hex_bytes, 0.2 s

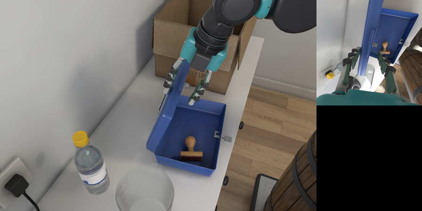R 51 421 449, -29 95 9, 91 30 -28, 54. Camera 1436, -1 72 69, 100 1 0

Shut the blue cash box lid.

7FC9EF8599AC802800895
